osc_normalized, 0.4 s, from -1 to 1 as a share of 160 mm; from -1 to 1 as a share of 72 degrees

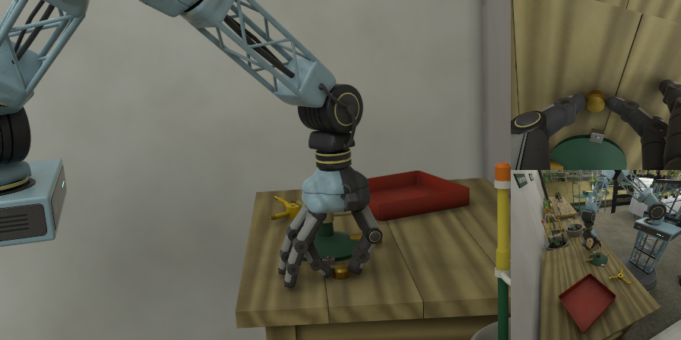R 655 -209 25, 1 1 -100, -100 8 -1, 29, tips 0 -27 175, 30 95 176, 0 25 178, -30 95 175. Camera 308 -1335 466, 18 96 -22, 98 -20 -8

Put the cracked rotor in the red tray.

[-0.002, -0.001, 0.381, 0.003, 0.002, -0.004, 0.32, 0.000, -0.057, -0.001, 0.000, 0.134, -0.082, 0.000, 0.064, 0.001, 0.000, 0.139, -0.083]
